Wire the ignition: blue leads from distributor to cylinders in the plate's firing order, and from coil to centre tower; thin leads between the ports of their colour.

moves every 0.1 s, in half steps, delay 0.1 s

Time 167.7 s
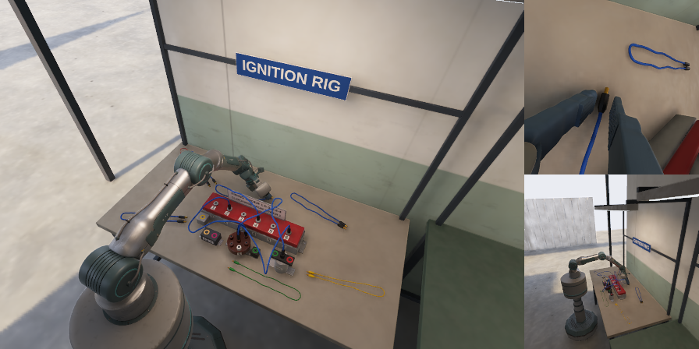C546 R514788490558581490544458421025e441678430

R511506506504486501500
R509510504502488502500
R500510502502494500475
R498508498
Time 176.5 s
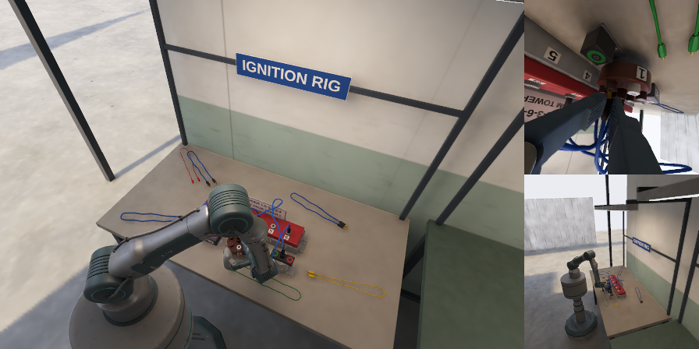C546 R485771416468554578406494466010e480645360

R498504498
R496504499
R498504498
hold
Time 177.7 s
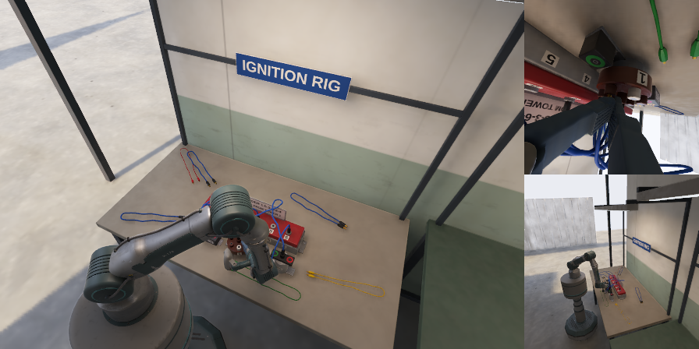C546 R485773416468554578406494466000e481647361

hold
hold
hold
hold
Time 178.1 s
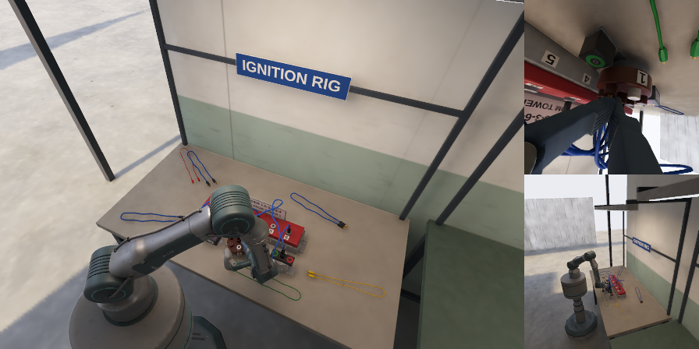C546 R485773416468554578406494466000e481647361

hold
R498498498500500500517
hold
hold
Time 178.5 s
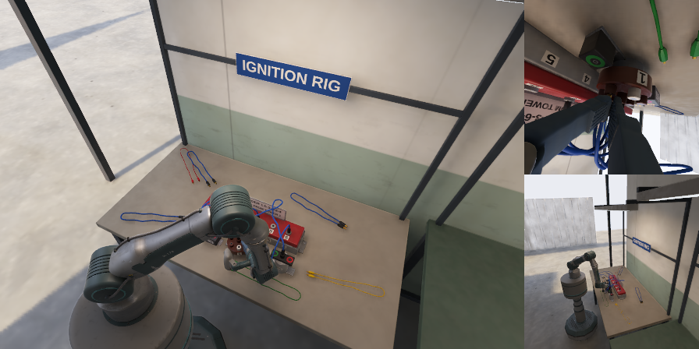C546 R485773416468554578406494466014e481647361

hold
hold
hold
hold
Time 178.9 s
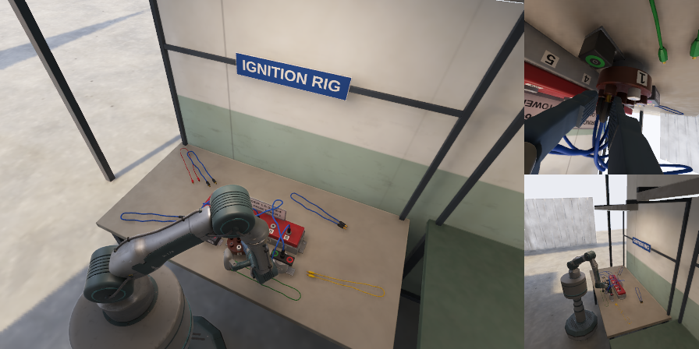C546 R485773416468554578406494466023e481647361

hold
hold
R498496498496500499500
R496496501489500496500
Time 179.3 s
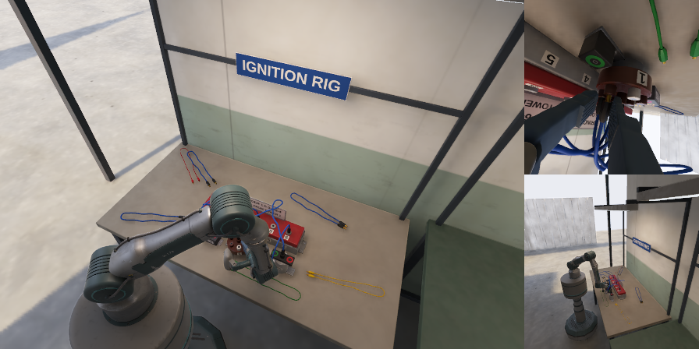C546 R485773416468554578406494466023e481647361

R494494503480498491500
R494492503474498490500
R495492505468498490500
R497494505467498488500
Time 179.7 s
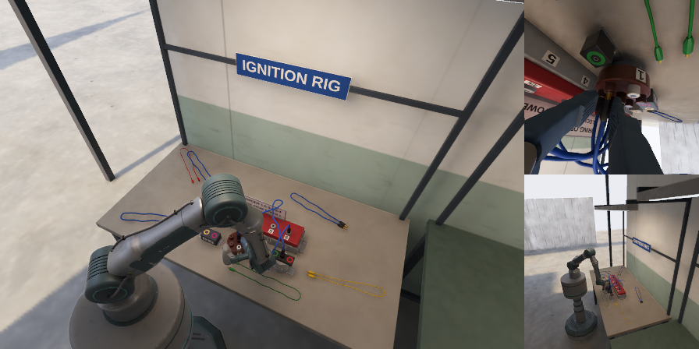C546 R484772417471566569406494466023e476640364

R496494503478498492500
hold
hold
hold
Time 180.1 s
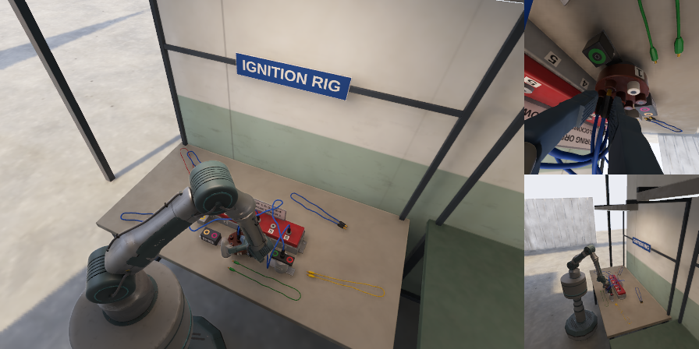C546 R484772418474576559406494466023e470634368

hold
hold
hold
R500498498500500500477
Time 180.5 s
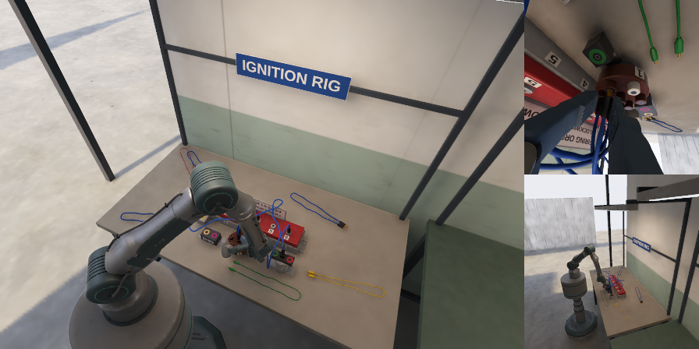C546 R484772418474576559406494466023e470634368

hold
R500498500
hold
hold
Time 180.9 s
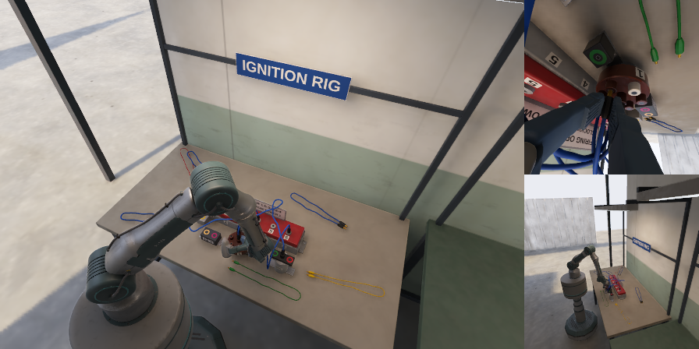C546 R484772418474576559406494466013e470634368

hold
hold
hold
hold
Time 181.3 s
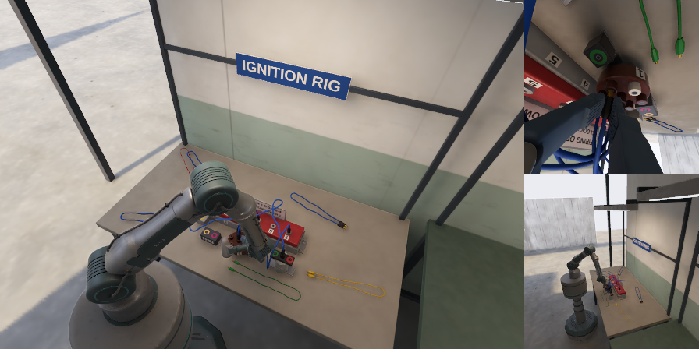C546 R484772418474576559406494466012e470634369

hold
hold
R497496496513500502500
R497496496527500505500
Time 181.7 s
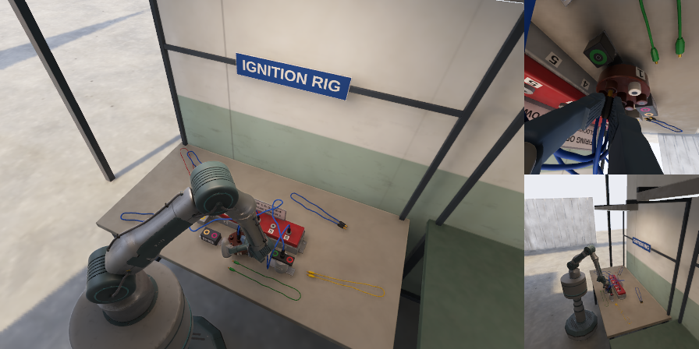C546 R484772418473576560406494466012e470634369

R499496494534502508500
R499496494532502508500
R499498494519502505500
R497500496
